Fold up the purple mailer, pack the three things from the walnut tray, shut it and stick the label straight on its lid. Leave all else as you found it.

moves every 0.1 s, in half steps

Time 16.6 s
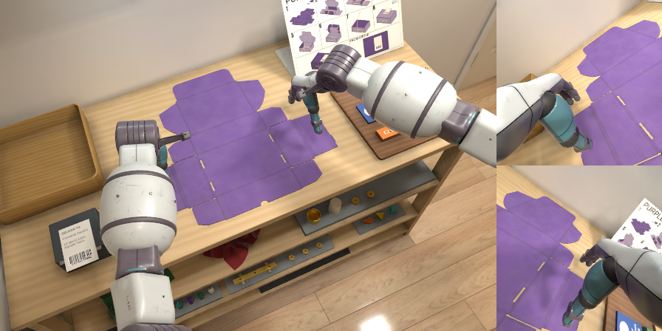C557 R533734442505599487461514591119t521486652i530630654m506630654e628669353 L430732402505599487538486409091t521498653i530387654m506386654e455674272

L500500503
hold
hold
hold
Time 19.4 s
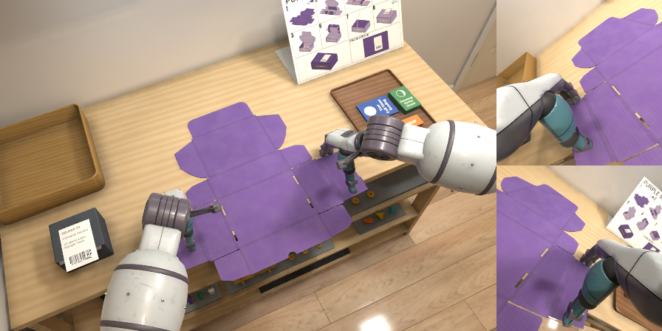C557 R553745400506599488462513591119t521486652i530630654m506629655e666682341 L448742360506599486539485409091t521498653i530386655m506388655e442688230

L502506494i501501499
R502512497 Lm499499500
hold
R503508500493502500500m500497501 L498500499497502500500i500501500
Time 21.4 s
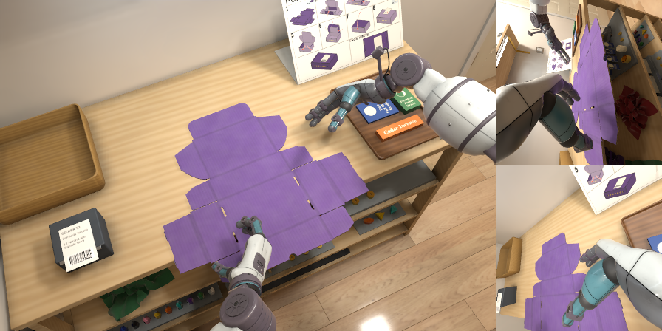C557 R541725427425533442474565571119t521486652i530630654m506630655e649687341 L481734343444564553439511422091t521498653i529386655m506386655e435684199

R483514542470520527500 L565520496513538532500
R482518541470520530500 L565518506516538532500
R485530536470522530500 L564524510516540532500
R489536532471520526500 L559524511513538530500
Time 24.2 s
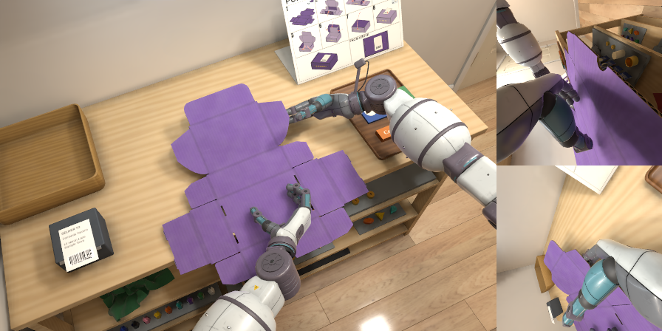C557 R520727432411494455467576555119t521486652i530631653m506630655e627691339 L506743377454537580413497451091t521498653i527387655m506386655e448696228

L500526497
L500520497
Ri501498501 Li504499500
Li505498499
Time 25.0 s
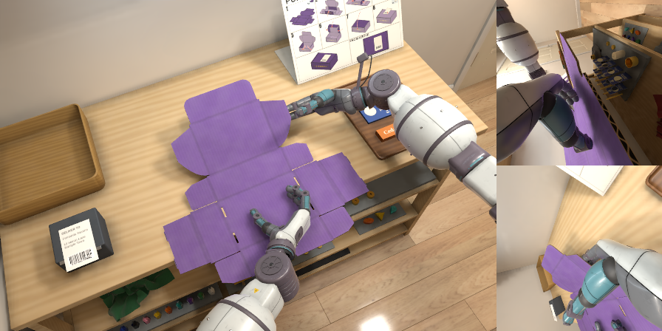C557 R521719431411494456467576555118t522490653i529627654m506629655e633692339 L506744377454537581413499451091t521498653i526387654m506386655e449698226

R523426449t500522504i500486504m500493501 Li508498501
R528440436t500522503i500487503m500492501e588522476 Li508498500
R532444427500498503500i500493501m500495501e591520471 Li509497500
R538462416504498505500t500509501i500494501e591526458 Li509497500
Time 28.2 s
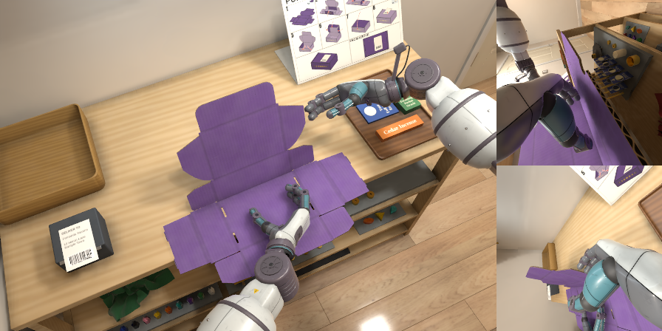C557 R541707421419503441455562565070t521513653i530603654m506603654e652694336 L505743377454536581413499451092t521498653i530386654m506386655e449699226

R541520478547462500500t501509500i500494500m500497500
R523526452553458499500t500502500i500498500m500498500e509492504 L502506494
R516528445554456501500t500503500i500496500m500495500e510494503 L502488494
R506530445552454501500t500508500i500494500 L507466480492500504500
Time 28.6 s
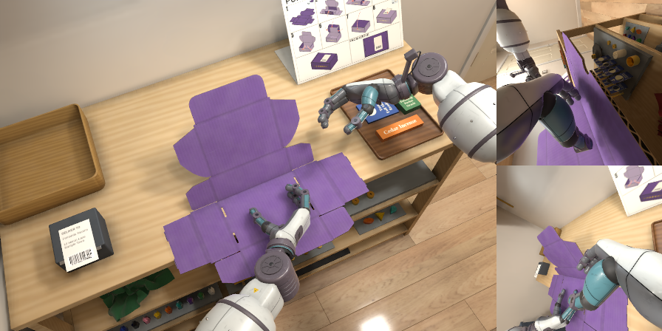C557 R549712412439527426436538567063t522517653i530600654m506601654e654692337 L506742377454537581413499451092t521498653i534385655m506386655e448697227

R493534445552454501500t500499500i500499500m500500501 L513450460492498504500i505498499
R477536443554456501500t500499500m500499500 L522458437493494502500i495502500
R467538443554456501500i500502500 L528482421493494502500i493503500
R458540446553454499500 L534502413492494501500i492503500
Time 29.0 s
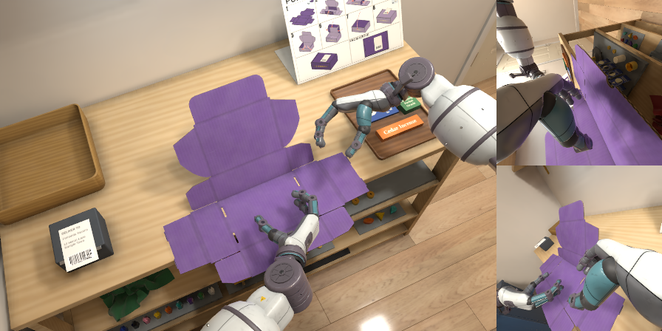C557 R547721401463556426416514552060t522518653i530598655m506599655e652693337 L510735365451539578414495449092t521498653i534385655m506386655e443693223

R450538453552454501500 L532502414494494501500e497506458
R445538459552456501500 L534504413494494501500
R441534461552456501500 L534506413494494501500
R435526467554456501500 L533502415494494501500
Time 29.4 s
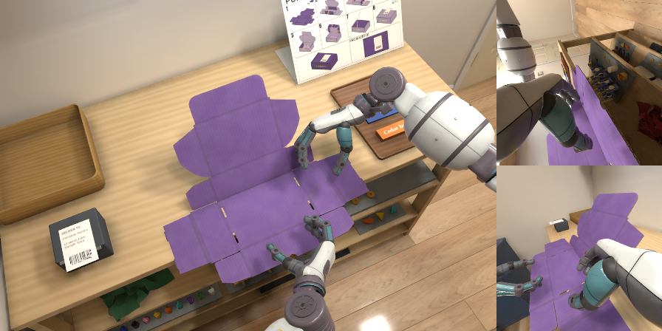C557 R537729393485580443403499524060t522517653i530598655m506598654e644693338 L516735347448542574417492446091t521498653i530386655m506386655e443694214

R433526470554456501500e460490510 L534504413494494501500
R431526472553456502500e460490510 L534504413494492501500
R432524474553456502500 L532504417494492501500
R432524474552456501500 L524502441
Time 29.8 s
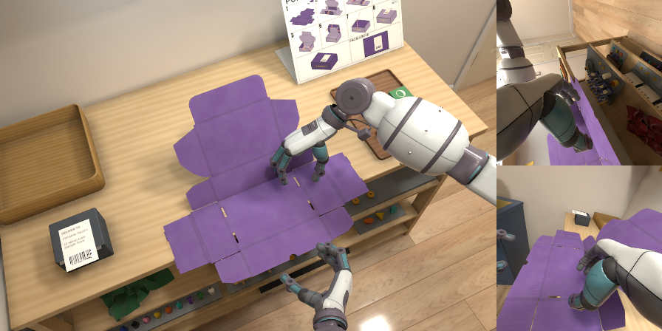C557 R523735389498597475401495490060t522517653i530598655m506598654e635691340 L523736329444545570419490442091t521498653i530386655m506386655e445698205

R433528476552458501500 L510502473497498500500
R450540483539470501500
R478560493 L500504503
R498564499 L502526501e503502500
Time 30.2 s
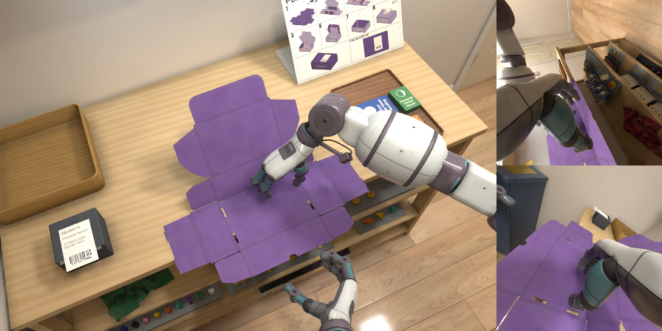C557 R513743386500600501405501468060t522517653i530598655m506598654e629692339 L524736326444546569420489442091t521498653i530386655m506386655e446698203

R503552502 L503554500e509510494
R502532501 L501574498
R501530498500500500500t498500500 L500582497
R503530500 L498558503
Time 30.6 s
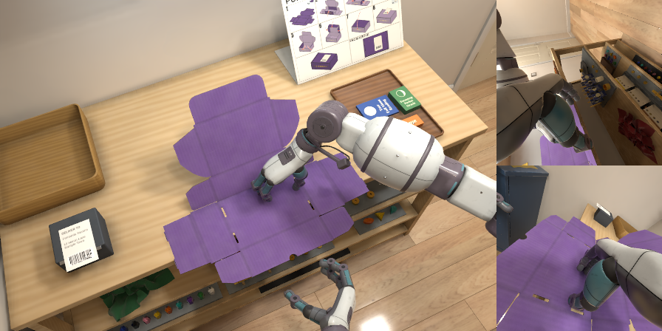C557 R513747387501600501405501469061t522517653i529597654m506598654e628693338 L525749325443545569420489441091t521498653i530386655m506386655e449702201

L499526504
Rt498502500 L498504506
Ri501502501
Rt498502501
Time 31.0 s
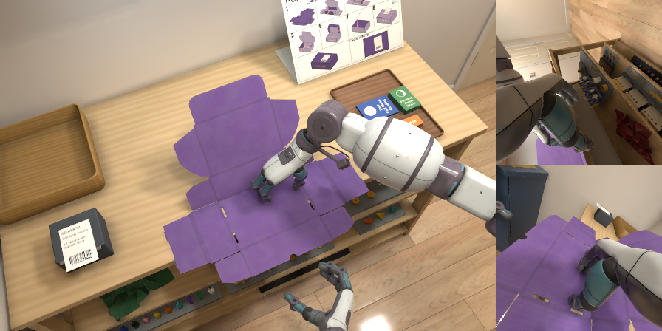C557 R513747387501600501405501469061t522517653i529597654m506598654e628693338 L525752326443546569420489441091t521498653i530386655m506386655e450703200

hold
Rt498502501
Ri501502500 L495500506
hold
Rt497502500i501503500
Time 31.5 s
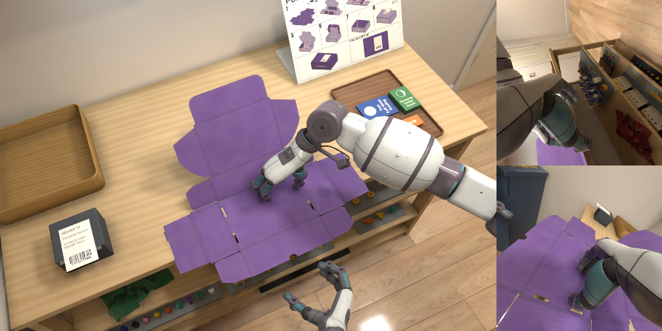C557 R513747387501600501405502469060t522518654i530598654m506598654e628693338 L524752326443546569420489441091t521498653i530386655m506386655e450702200

hold
L499500504
L496508512
L486528529
L475540551
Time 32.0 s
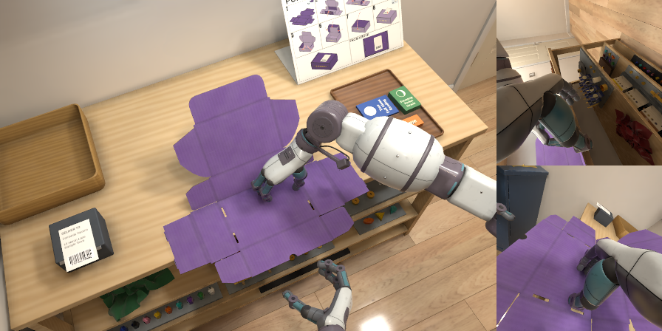C557 R513747387501600501405502469060t522518654i530598654m506598654e628693338 L524754328443546569420489441091t521498653i530386655m506386655e450703201

Rt497502499 L466528572e501498543
L470500575e492490551
Rt496502499i501503501 L479474549
Rt496502500 L491460518495500494500
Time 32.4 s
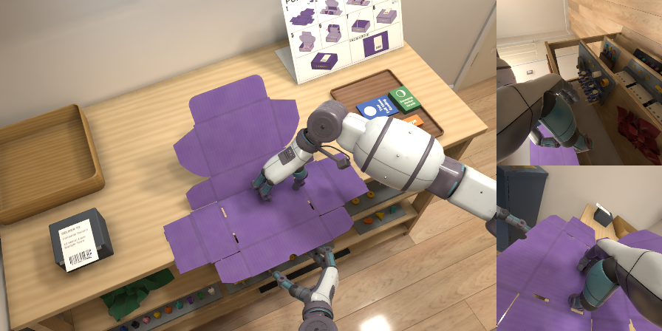C557 R513747387501600501405501469060t522517653i530598654m506598654e628693338 L518755341443545569420489441091t521498653i530386655m506386655e450702210

L494448501486496475500
L490442500476490455500m499500500
L488440506471488446500
Rt496502500 L482442517470488443500
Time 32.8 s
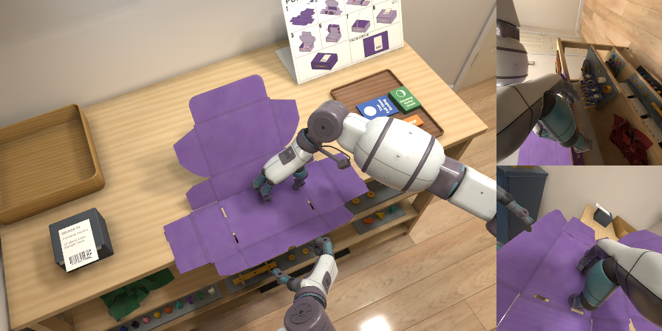C557 R513747387500600501405501469060t522518653i530598655m506598654e628693338 L518745340454567558421500438092t521498653i530386655m508386655e442693213

L479448529470488443500m497501500e453430530
L471454539470486443500e458430533
L467464548470486443500
Rt495502500 L465476554470486443500m497501500
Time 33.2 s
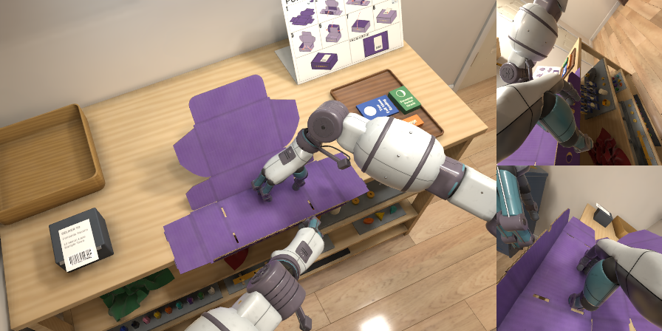C557 R513747387500600501405501469060t522518653i530598655m506598654e628693338 L515737345481590539429515431091t521498653i530386655m506386655e434680219

L465488557472486444500
L465500554472486444500
L467512551472486444500m498499499e503496527
Ri502503500 L469516545473488450500e515522516
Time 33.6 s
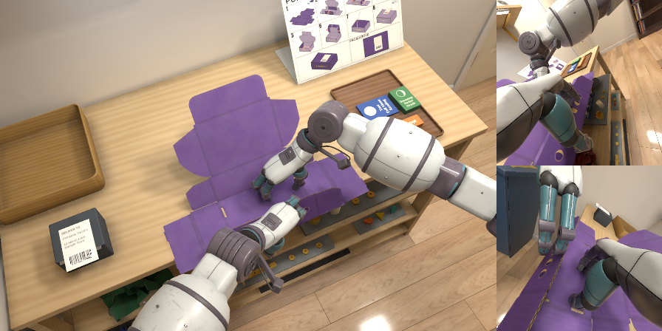C557 R513747387500600501405501469060t522518653i530598655m506598654e628693338 L510735354515597519443524422090t521498653i530386655m505388654e432673226

L480516527482492467500m498497500
hold
L496508505m499497501
hold
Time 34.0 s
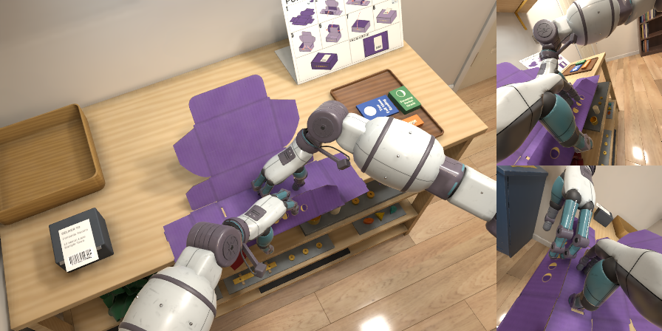C557 R513747387501600501405501469060t521518653i531599654m506598654e628693338 L509736356528595513449526418091t521498653i530386655m505387654e434676227

L500506500500494500500
Ri500501501 L507506478502480494500m500497500
Rt496502501 L515504454507466488500m500496500
L514506441508462486500
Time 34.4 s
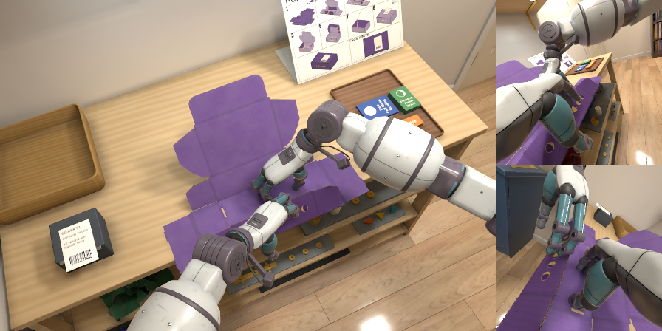C557 R513747387501600501405501469061t521518653i531599655m506598654e628693338 L510736353530594517457529414092t521498653i530386655m505385654e433677219

L511512446510464487500e512536407
Ri500501500 L505518454508468489500m500500501e521544411
Rt496502499 L502512457508468489500e531552411
L496480465507464488500m500502500e541558411
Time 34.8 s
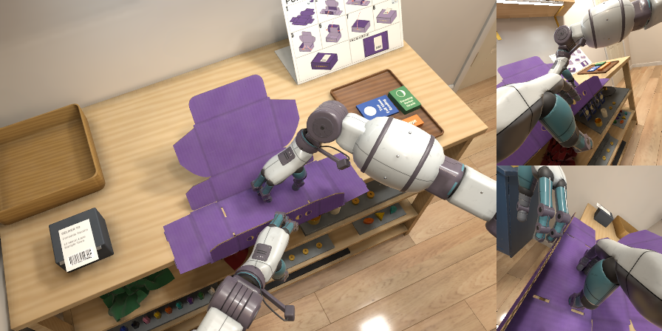C557 R513747386501600501405502469060t521518654i530598655m506598654e628693338 L512737341532589532485538409093t521498653i530386655m505384655e436686201

Rt496502499 L485446479506460489500
Ri500501500 L466450515504456488500
L452482551504454488500m500501500
Rt497502500i500501500 L447506578504454488500
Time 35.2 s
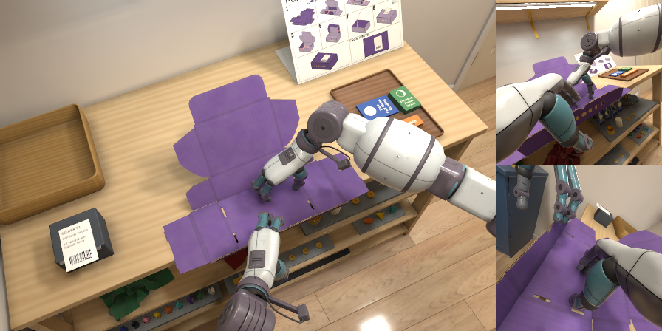C557 R513747386501600501405501469061t520518653i530599655m506598654e628693338 L507728343529585544515541410092t521498653i530386655m505386655e448699191

L447516585501456488500
L458522571484470485500
L468524553463486483500
L472524541452494481500
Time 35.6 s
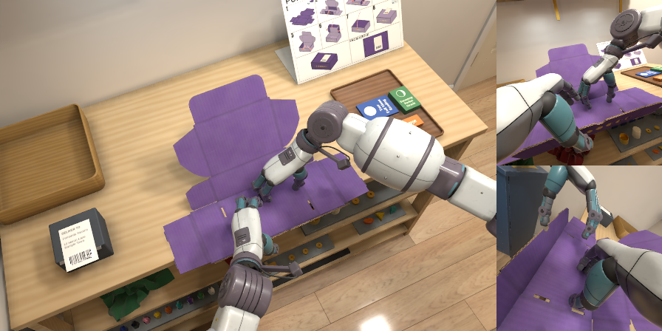C557 R513747386501600501405501469060t521518653i530599654m506598654e628693338 L499731356528585544537532413091t521498653i530386655m506386655e456708203

Rt498502500i500500501 L476528532448498479500
L480528530448500479500
L481526528450500480500e484466592
L486524519461500479500t500499500
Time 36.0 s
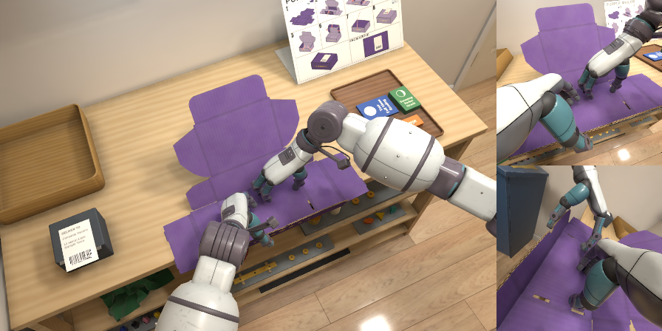C557 R513747386500600501405501469060t521517653i530598655m506598654e628693338 L495737361543590508540489409092t521499653i530386655m506387655e451702222

L487520508475498477500
Ri499500500 L490520500482496474500t500498500
L492518501485496476500
L496522502488496483500
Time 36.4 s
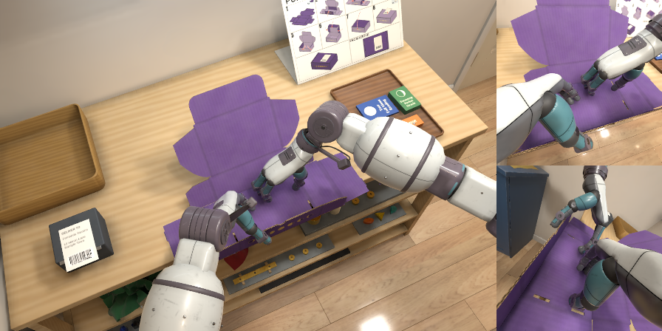C557 R513747386500600501405501469060t521517653i530598655m506598654e628693338 L493738361557582497538471412092t521498653i530386655m508386654e451700227

L500524500
hold
Rt499503500 Lt500499501m497500502
R502528504i500500499 Lm496500502
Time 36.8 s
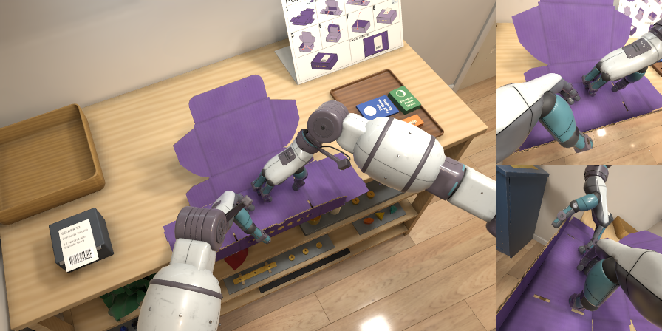C557 R513747386501600501405501469060t520518653i529598655m506598654e628693338 L493738361559581498538469413091t521498653i530386655m509386653e451700227

R510504507
R522474511499498504500 Lt500498500m495500502
R551460528502492524500
R585460543505486546500t501498500 Lt500499500i500502500m496500501
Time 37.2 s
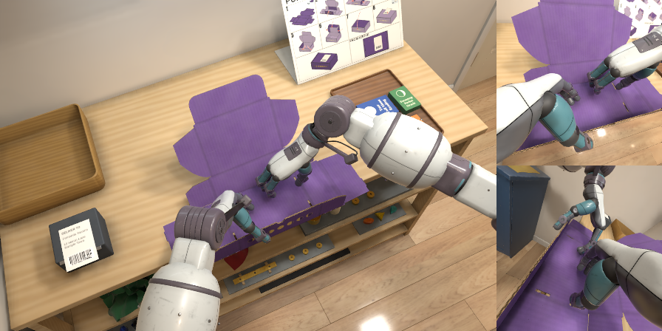C557 R517742389495600502406496466058t520520653i529599654m506598654e634693338 L493738362559581498538469413090t522498653i530386655m508389654e451700227

R609480551507484558500i500500501 Lt500496501i500504501m498501501
R608484555509482562500
R580498567509482562500 Lt500497500i500503500
R550512580509482559500t501499500 Lt500497500m498503501
